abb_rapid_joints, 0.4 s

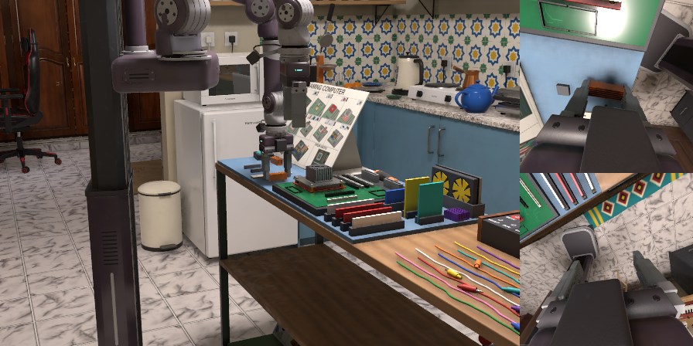R joints 39 1 53 101 0 25 -39, 291 -379 296, 0 0 -100, 0 -100 0, 94. L joints -9 43 75 60 -49 1 -18, 334 146 43, 1 1 -100, -98 -22 -2, 59. Torso joints 923. Base. Camera 39 -1748 512, 12 96 -24, 99 -13 -1
T_ROB_R: MoveAbsJ [39.5,1.0,53.2,100.7,0.0,25.2,-39.5], vmax, fine, tool0;
T_ROB_R: g_MoveTo 94.0;
T_ROB_L: MoveAbsJ [-9.4,43.3,75.0,60.4,-49.4,0.9,-18.4], vmax, fine, tool0;
T_ROB_L: g_MoveTo 58.9;
Set_torso [923.4];
Set_base [0.0,0.0,0.0];

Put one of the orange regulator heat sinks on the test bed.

T_ROB_R: MoveAbsJ [39.4,1.1,53.2,100.6,0.0,25.2,-39.4], vmax, fine, tool0;
T_ROB_L: MoveAbsJ [-17.1,40.8,62.6,75.8,-33.2,0.3,-4.1], vmax, fine, tool0;
T_ROB_L: g_MoveTo 53.1;
Set_base [0.0,0.1,0.0];
